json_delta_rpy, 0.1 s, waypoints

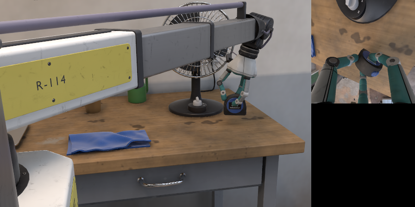R 730 -586 89, 9 29 -95, -29 -91 -31, 30, tips 0 -21 145, 21 12 145, -21 12 146. Camera -354 -179 424, 95 -14 -29, -15 -99 -3

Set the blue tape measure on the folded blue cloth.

{"arm": {"position": {"x": -7.6, "y": 27.4, "z": 0.7}, "rotation": {"roll": -0.4, "pitch": -0.2, "yaw": -0.1}, "grip": 0.11, "thumb": {"thumb_x": 0.0, "thumb_y": 15.4, "thumb_z": -7.0}, "index": {"index_x": -24.1, "index_y": -12.9, "index_z": -14.0}, "middle": {"middle_x": 24.9, "middle_y": -13.2, "middle_z": -14.0}}}
